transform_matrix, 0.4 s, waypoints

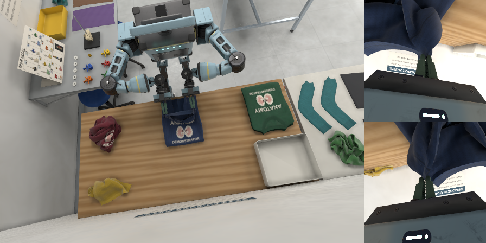R 545 -95 157, 92 1 -39, -1 100 -1, 4. L 539 90 159, 92 0 -40, 0 100 1, 4. Base. Camera 1018 44 1270, -33 -3 -94, 15 99 -9
right matrix: -0.390 -0.009 0.921 0.545 -0.009 1.000 0.006 -0.095 -0.921 -0.006 -0.390 0.157; gripper: 0.004
left matrix: -0.403 0.003 0.915 0.539 0.007 1.000 0.000 0.090 -0.915 0.006 -0.403 0.159; gripper: 0.004
base: 0.000 0.000 0.000

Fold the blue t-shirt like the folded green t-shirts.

right matrix: -0.353 -0.009 0.936 0.495 -0.008 1.000 0.007 -0.095 -0.936 -0.005 -0.353 0.110; gripper: 0.006
left matrix: -0.367 0.003 0.930 0.488 0.004 1.000 -0.002 0.090 -0.930 0.003 -0.367 0.110; gripper: 0.005
